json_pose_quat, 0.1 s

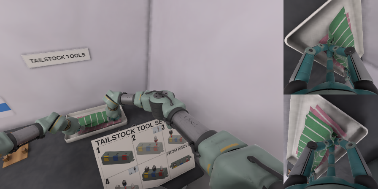R 707 -91 50, 37 0 -93, -93 0 -37, 4, tips 0 -3 143, 9 10 148, -10 9 148. L 707 120 49, 52 -21 -83, 85 1 53, 4, tips 0 4 143, 8 -10 147, -10 -9 148. Base. Camera 109 -33 666, 74 -31 -60, -39 -92 0
{"right": {"position": [0.707, -0.091, 0.050], "rotation": [0.135, -0.695, 0.693, -0.132], "gripper": 0.004, "thumb": [0.000, -0.003, 0.143], "index": [0.009, 0.010, 0.148], "middle": [-0.010, 0.009, 0.148]}, "left": {"position": [0.707, 0.120, 0.049], "rotation": [0.265, 0.693, 0.659, 0.123], "gripper": 0.004, "thumb": [0.000, 0.004, 0.143], "index": [0.008, -0.010, 0.147], "middle": [-0.010, -0.009, 0.148]}, "base": [0.000, 0.000, 0.000]}

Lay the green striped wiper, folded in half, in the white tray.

{"right": {"position": [0.708, -0.091, 0.049], "gripper": 0.009, "thumb": [0.000, -0.017, 0.147], "index": [0.014, 0.008, 0.146], "middle": [-0.014, 0.007, 0.146]}, "left": {"position": [0.708, 0.120, 0.049], "gripper": 0.010, "thumb": [0.000, 0.018, 0.147], "index": [0.014, -0.008, 0.147], "middle": [-0.015, -0.007, 0.147]}}
